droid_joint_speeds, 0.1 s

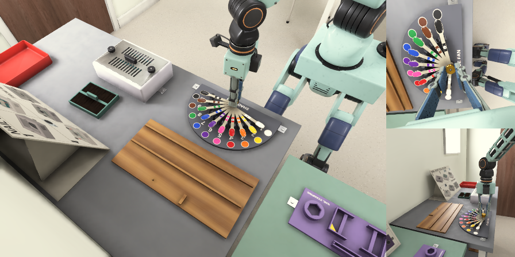R joints 11 15 -22 122 9 45 41, 365 -192 67, 0 2 -100, -98 -18 0, 23. Torso joints 259. Base. Camera 860 30 667, -45 -35 -82, -59 81 -3

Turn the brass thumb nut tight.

[-0.20, 0.00, -0.21, 0.01, 0.07, 0.00, 1.17, 1.00, 0.000, 0.000, 0.000, 0.00]
